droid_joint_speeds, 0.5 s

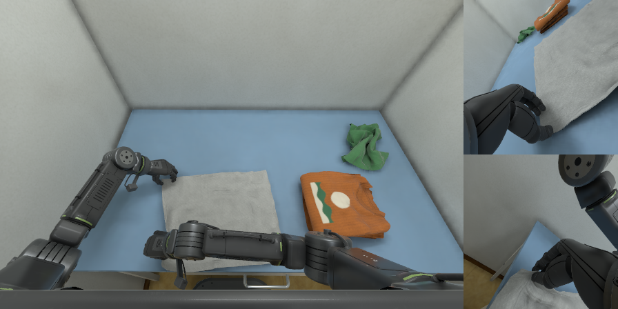R joints 24 4 -85 98 22 -53 6, 231 203 854, 0 10 -100, 14 99 9, 0, tips 12 32 105, 18 42 105, 2 40 106, -11 38 102, -23 39 92. L joints 16 31 -19 77 65 -67 -64, 486 241 821, -2 3 -100, -41 91 3, 27, tips 13 -20 104, 18 -59 105, 3 -59 105, -11 -60 102, -23 -61 92. Torso joints 839. Base. Head 0 54. Camera 126 2 1499, 58 0 -82, 0 -100 0

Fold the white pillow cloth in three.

[0.00, 0.00, 0.00, 0.00, 0.00, 0.00, 0.00, 1.00, 0.000, 0.000, 0.000, 0.000, 0.000, 0.000, 0.000, 0.000, 0.000, 0.000, 0.000, 0.000, 0.000, 0.000, 0.000, 0.01, -0.02, -0.02, -0.04, -0.02, 0.01, -0.01, 0.67, 0.000, 0.000, 0.000, 0.000, 0.000, 0.000, 0.000, 0.000, 0.000, 0.000, 0.000, 0.000, 0.000, 0.000, 0.000, 0.000, 0.000, 0.000, 0.000, 0.00, 0.00]
